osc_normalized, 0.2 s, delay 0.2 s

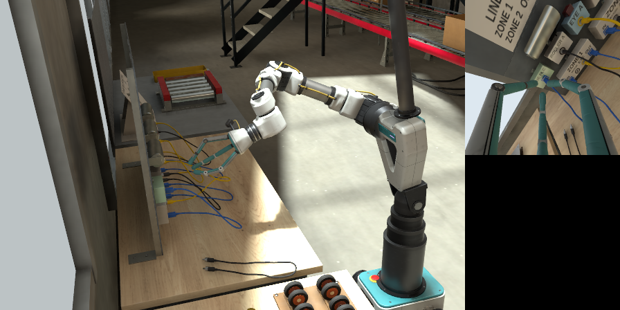R 805 13 270, 92 -1 -40, -40 0 -92, 23, tips 0 -18 199, 15 9 199, -16 9 199. Base. Camera 968 1452 986, -18 -89 -43, -97 23 -7

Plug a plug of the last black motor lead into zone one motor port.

[0.000, 0.000, 0.000, 0.000, 0.000, 0.000, 0.73, 0.000, 0.000, 0.000, 0.000, 0.000, 0.000, 0.000, 0.000, 0.000, 0.067, 0.229, -0.003]
